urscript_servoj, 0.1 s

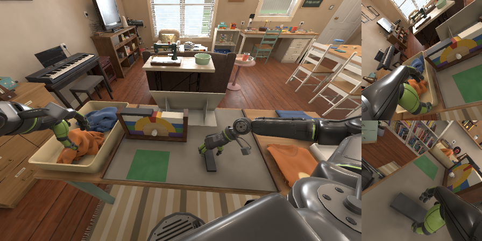R joints 73 81 -102 116 105 -38 -53, 343 -279 829, 0 -1 -100, 33 94 -1, 62, tips 15 8 124, 24 85 125, 7 85 126, -10 40 66, -22 39 60. L joints 86 59 -64 127 71 -88 53, 435 197 1076, 1 1 -100, -98 19 0, 62, tips 14 -8 124, 24 -85 125, 6 -85 125, -10 -40 66, -21 -39 60. Torso joints 410. Base. Head -20 45. Camera 98 -28 1387, 66 -24 -71, -34 -94 0
servoj([1.2683, 1.4209, -1.7716, 2.0260, 1.8376, -0.6624, -0.9172]) # right
rq_move(90) # right
set_thumb([0.015, 0.008, 0.124]) # right
set_index([0.024, 0.085, 0.125]) # right
set_middle([0.007, 0.085, 0.126]) # right
set_ring([-0.010, 0.040, 0.066]) # right
set_little([-0.022, 0.039, 0.060]) # right
servoj([1.5076, 1.0312, -1.1212, 2.2182, 1.2408, -1.5398, 0.9333]) # left
rq_move(90) # left
set_thumb([0.014, -0.008, 0.124]) # left
set_index([0.024, -0.085, 0.125]) # left
set_middle([0.006, -0.085, 0.125]) # left
set_ring([-0.010, -0.040, 0.066]) # left
set_little([-0.021, -0.039, 0.060]) # left
set_torso([0.410])
set_base([0.000, 0.000, 0.0000])
set_head([-0.3486, 0.7852])

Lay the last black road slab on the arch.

servoj([1.2329, 1.3975, -1.7836, 1.9962, 1.8372, -0.6213, -0.9434]) # right
rq_move(116) # right
set_thumb([0.015, 0.013, 0.124]) # right
set_index([0.024, 0.080, 0.125]) # right
set_middle([0.007, 0.080, 0.126]) # right
set_middle([0.006, -0.086, 0.125]) # left
set_little([-0.021, -0.039, 0.059]) # left
set_base([0.000, 0.000, 0.0002])
